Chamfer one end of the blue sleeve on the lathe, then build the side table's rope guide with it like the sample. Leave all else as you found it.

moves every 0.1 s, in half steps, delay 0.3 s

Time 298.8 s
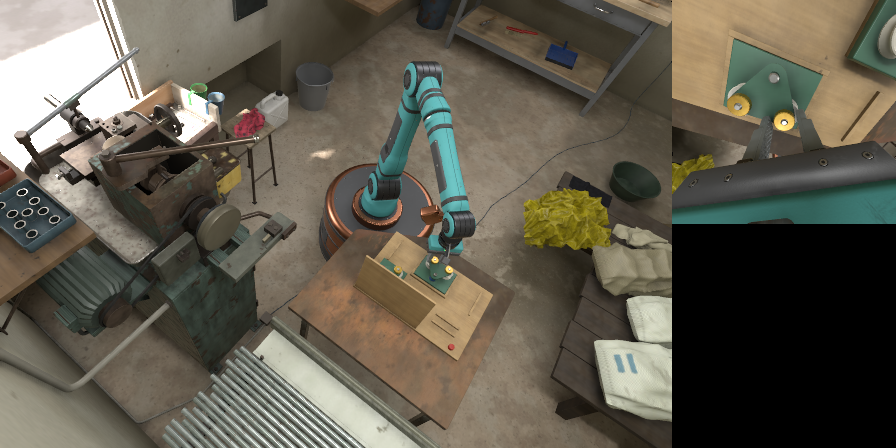C555 R629804427500600500400500504034

R500498503500632500500
R500498503500634500500
R500498503500634500500
R500498503500634500500
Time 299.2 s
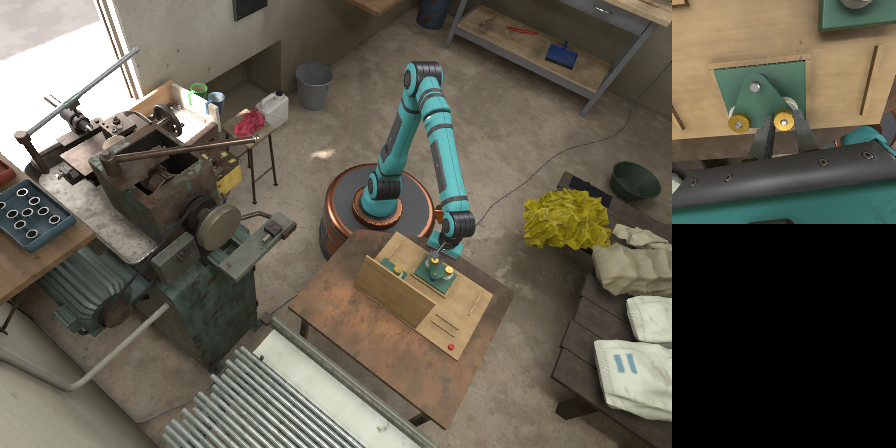C555 R629804427500600500423500564027

R500498503500634500500
R500498503500634500500
R500498503500632500500
R500498503500632500500
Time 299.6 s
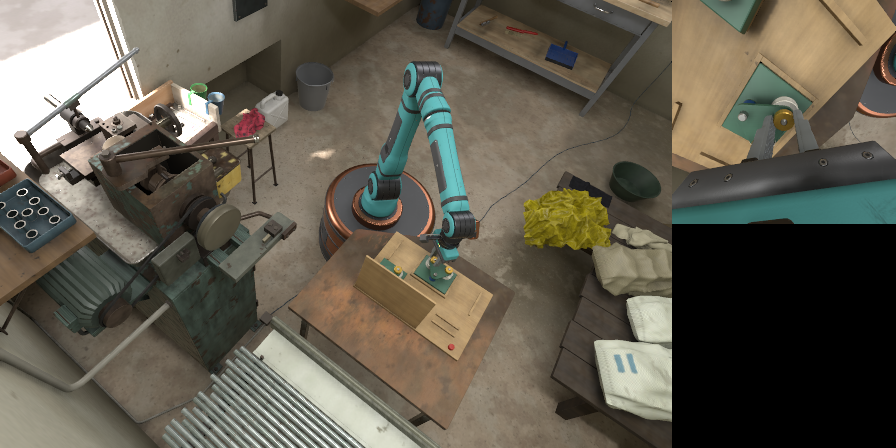C555 R629804427500600500486500599027

R500498503500634500500
R500498503500634500500
R500498503500634500500
R500498503500634500500
